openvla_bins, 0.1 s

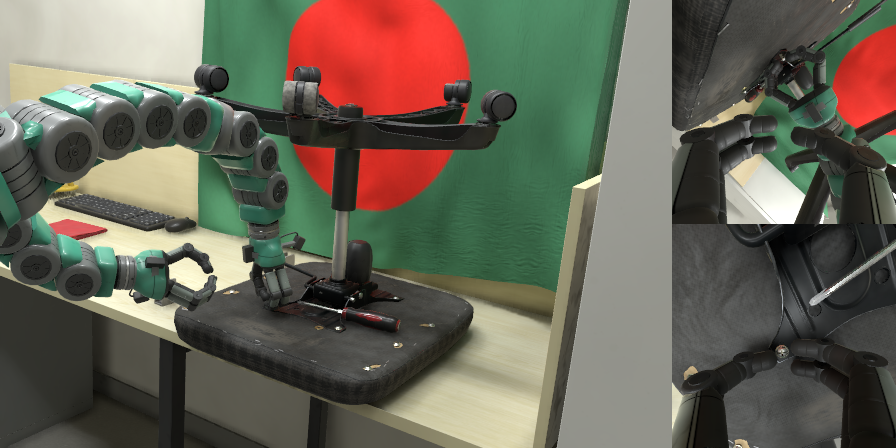R -131 159 1439, 4 94 33, 53 26 -81, 12, tips 0 -15 129, 12 15 131, -12 14 131. L -223 96 1325, 88 7 47, -23 -80 55, 12, tips 0 15 129, 12 -14 130, -12 -14 130. Camera 591, 7 -97 -25

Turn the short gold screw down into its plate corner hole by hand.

129 128 128 126 87 114 29 128 128 128 128 128 128 128 128 128 128 128 128 128 128 128 25 128 128 128 128 128 128 128 128 128
